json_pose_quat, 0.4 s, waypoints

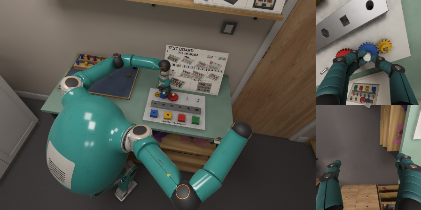R 271 -555 1013, 0 0 -100, 89 46 0, 126, tips 0 -75 146, 12 74 147, -12 74 147. L 537 -58 851, 0 -7 -100, 0 100 -7, 7, tips 0 13 145, 12 -12 146, -12 -10 146. Base. Camera -187 -487 1824, 50 33 -80, 60 -80 5
{"right": {"position": [0.271, -0.555, 1.013], "rotation": [0.001, -0.521, -0.854, -0.001], "gripper": 0.126, "thumb": [0.000, -0.075, 0.146], "index": [0.012, 0.074, 0.147], "middle": [-0.012, 0.074, 0.147]}, "left": {"position": [0.537, -0.058, 0.851], "rotation": [0.002, 0.002, 0.999, -0.035], "gripper": 0.007, "thumb": [0.000, 0.013, 0.145], "index": [0.012, -0.012, 0.146], "middle": [-0.012, -0.010, 0.146]}, "base": [0.000, 0.000, 0.000]}

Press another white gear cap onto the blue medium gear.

{"right": {"position": [0.272, -0.555, 1.013]}, "left": {"position": [0.537, -0.057, 0.857], "rotation": [0.008, 0.002, 0.999, -0.033], "gripper": 0.000, "thumb": [0.000, 0.004, 0.142], "index": [0.012, -0.003, 0.144], "middle": [-0.012, -0.004, 0.144]}, "base": [0.000, -0.001, -0.001]}
